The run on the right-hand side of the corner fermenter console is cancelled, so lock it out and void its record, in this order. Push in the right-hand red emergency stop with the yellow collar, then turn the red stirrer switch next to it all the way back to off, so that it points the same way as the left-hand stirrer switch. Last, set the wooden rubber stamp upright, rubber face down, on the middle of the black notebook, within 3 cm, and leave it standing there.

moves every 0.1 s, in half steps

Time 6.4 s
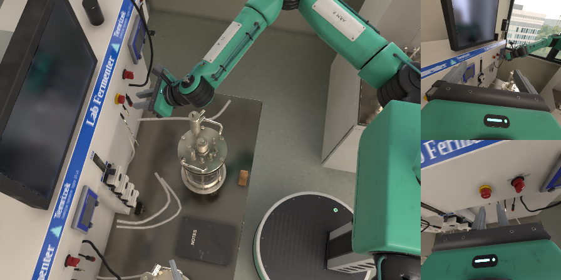C570 R446766379418555514521507598026e555718439 L466721260467508594594507533110e545781181

R505496529484508532500
R501498531482508533500
R503496530482508533500
R506494531484508532500
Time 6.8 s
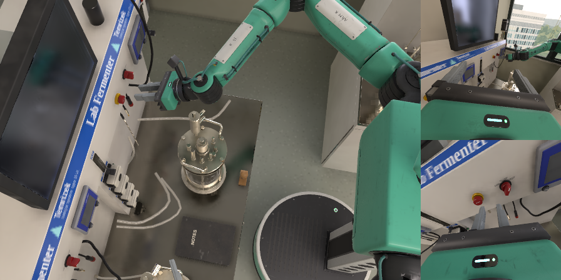C570 R447766387407535513523526594026e561728445 L466721260467508594594507533110e544781181

R508492530484508532500
R509494532484508532500
R506496531484508532500
R505496529483508530500
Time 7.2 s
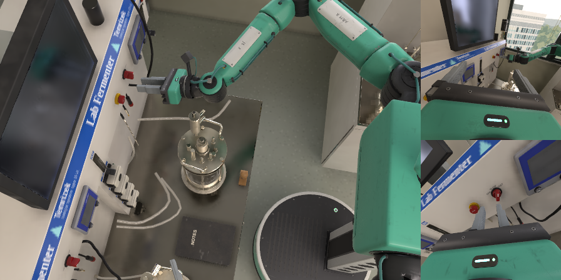C570 R448765392403518515521540589026e567738449 L466721260467508594594507533110e544781181

R505496525485506527500
R506496519489506522500
R506494515493504516500
R506496510496502509500
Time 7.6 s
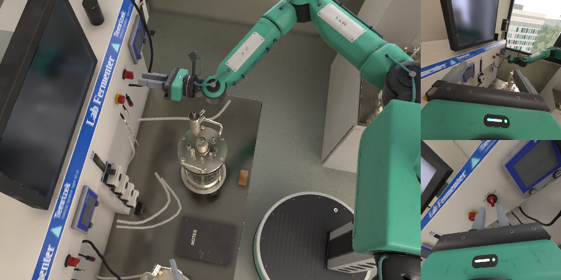C570 R448765397402502518517552584026e570745449 L466721260467508594594507533110e544781181

R504496507498502505500
hold
hold
hold
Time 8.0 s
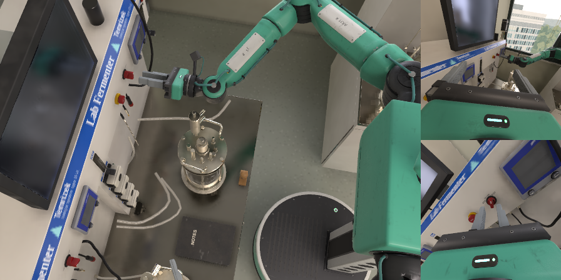C570 R448764398402500519516553583026e570746449 L466721260467508594594507533110e544781181

R482500505506500499500e484490493
R464502509512500498500
R457500510510500497500
R464500506
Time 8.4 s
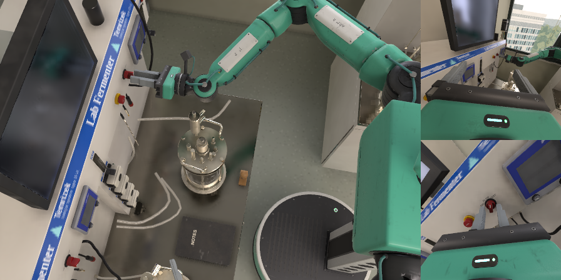C570 R441765399402500519517548586026e566744447 L466721260467508594594507533110e544781181

R480496505
hold
hold
R505498502500500500474
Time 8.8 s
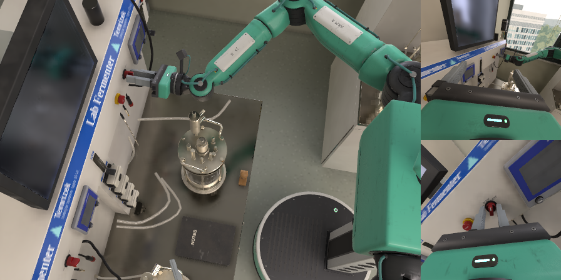C570 R439765400402500519517548586026e565744446 L466721260467508594594507533110e544781181

hold
hold
hold
R502498499504500500500
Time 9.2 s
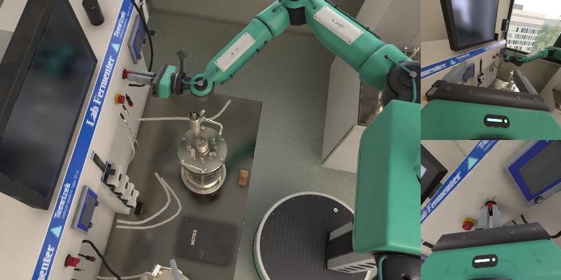C570 R439765400402500519517548586009e565744446 L466721260467508594594507533110e544781181

R502500499527500494500
R502500499551500490500
R502500499570500486500e483460494
R502500499581500485500
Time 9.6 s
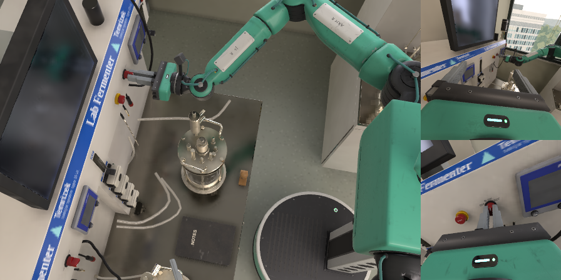C570 R439765400402500519519510598009e563739446 L466721260467508594594507533110e544781181

R502500499589500483500
R502500499592500481500e481446490
R503500501592500481500
R502500499588500481500
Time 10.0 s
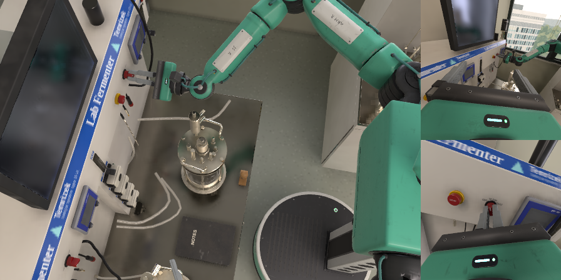C570 R439765400402499519516446583009e560729444 L466721260467508594594507533110e544782181

R502500499578500484500
R503500501566500486500
R503500501541500491500e485470485
hold
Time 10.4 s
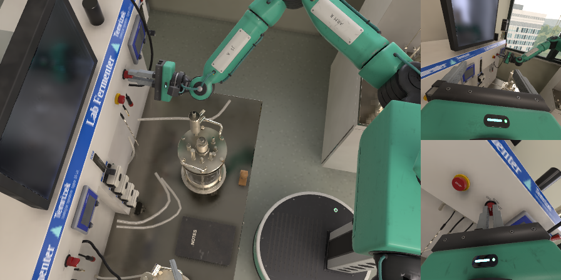C570 R439765400402500519512419558010e557721442 L466721260467508594594507533110e544782181

hold
hold
R503500501503500498520
hold
hold
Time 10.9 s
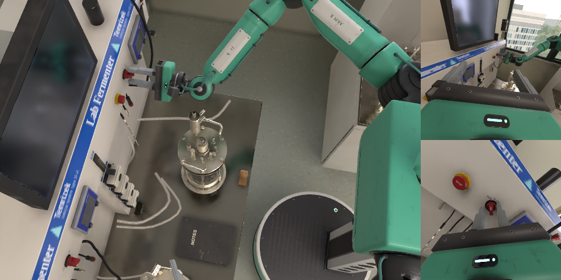C570 R439765400402500519511418557030e557721442 L466721260467508594594507533110e544781181

hold
R506496499
R525498495
R548500496499498498540
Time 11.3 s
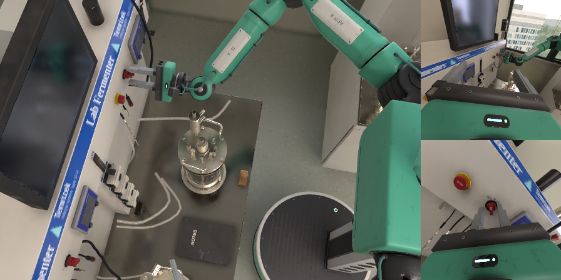C570 R440765400402500519511418556030e558720442 L466721260467508594594507533110e544781181

R570508507494494490500
R583516522489488481500
R591524532485484477500e594498562
R596526536483482473500e608508561
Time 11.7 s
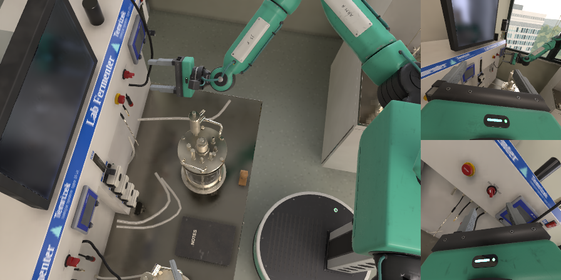C570 R454768402401510513500420560070e572719452 L466721260467508594594507533110e544781181

R597530535482482471500
R598534532481484470500e617504549
R601540529482488471500e607512536
R601548521481494474500e598518528
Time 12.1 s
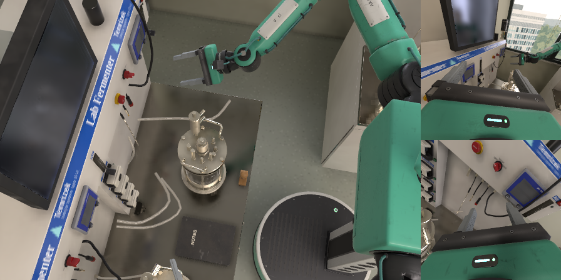C570 R477776410406533498475433570070e597720463 L466721260467508594594507533110e544781181

R602558514481502478500e584528519
R598566507480510481500e567532513
R591572499482520485500
R584574494484526488500
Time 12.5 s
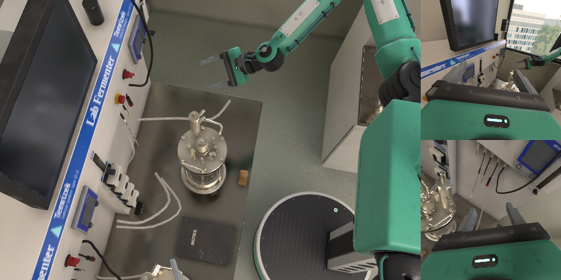C570 R497789412411546498471447580070e612726466 L466721260467508594594507533110e544781181

R582578486485532490500
R578580484486534492500
R575582479487532493500
R573584475487530493500
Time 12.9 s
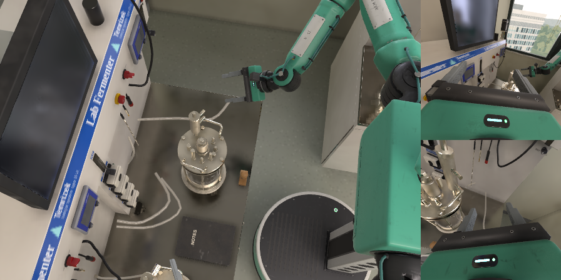C570 R513807409415552513488458590070e610734466 L466721260467508594594507533110e544781181

R570584465486528492500
R567586460485524490500e440548483
R560586455486518492500
R554586449486514492500
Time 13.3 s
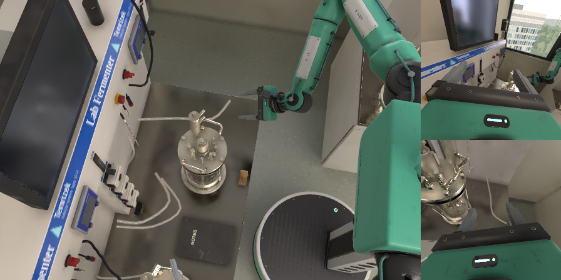C570 R526825401422558521502468595070e599744462 L466721260467508594594507533110e544781181

R550588442483508491500
R546586438483504491500
R538584433484500493500
R532584427484496493500e458564462
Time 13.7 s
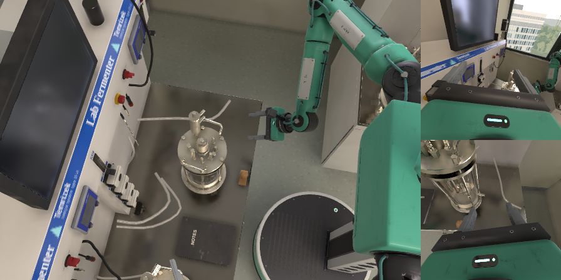C570 R535843388426565517504478598070e591759456 L466721260467508594594507533110e544781181

R528584423483490494500e460560458
R525582422483488494500e465558458
R525580422484488493500
R524576425484490493500
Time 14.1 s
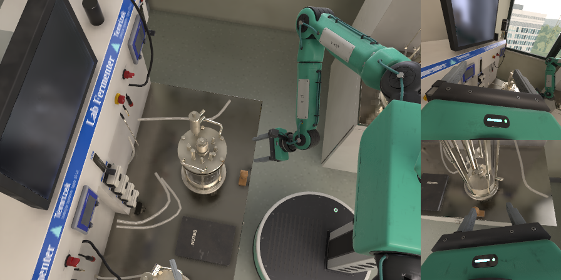C570 R540861372428570504496490599070e583772447 L466721260467508594594507533110e544781181

R523564434485490494500
R518554446488492495500
R514538463491494496500
R510524476
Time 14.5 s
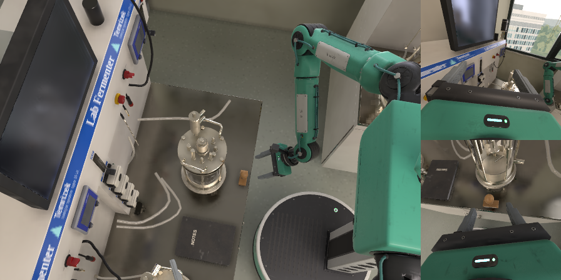C570 R544873360431572494490499600070e581781440 L466721260467508594594507533110e544781181

R506510490497498499500
hold
hold
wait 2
R501500502
